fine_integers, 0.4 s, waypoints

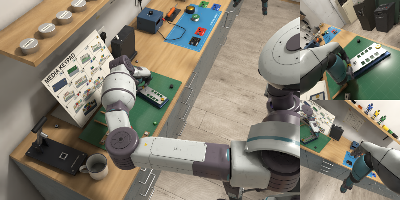R 327 -561 405, 0 0 -100, 100 -9 0, 119, tips 21 -14 152, 30 130 154, 6 130 155. L 710 -165 41, 0 0 -100, 31 95 0, 2, tips 25 -42 133, 27 -74 136, 9 -54 83. Camera 262 696 1097, 27 -58 -77, -90 -43 1
32680,-56078,40500,23198,21165,21,11900,2132,-1360,15191,2993,12959,15360,576,13026,15451,71036,-16536,4086,4893,30994,-37,176,2466,-4165,13308,2686,-7367,13553,873,-5394,8259

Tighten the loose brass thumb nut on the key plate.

32649,-56143,40527,23119,21278,44,11900,2124,-1353,15192,2996,12954,15362,572,13023,15453,70801,-16828,4104,13585,28306,4,1,2517,-4692,13114,2772,-6879,13333,873,-5485,7914
